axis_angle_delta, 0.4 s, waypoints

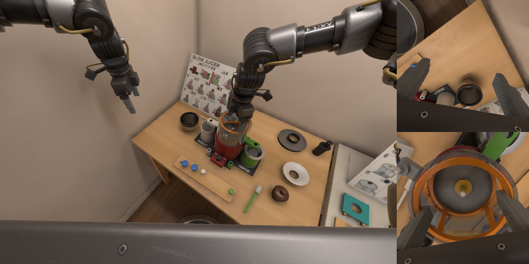R 513 -142 222, 0 0 -100, -97 -26 0, 91. L 550 258 293, 1 0 -100, 99 14 1, 90. Base. Head 1 53. Camera 124 1 670, 60 1 -80, 2 -100 0

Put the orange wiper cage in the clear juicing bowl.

right position: 0.0 0.0 -0.6; rotation: 0.64 -0.72 0.26 0.1; gripper: 9.6
left position: 0.0 0.0 0.0
base: 0.0 0.0 0.0
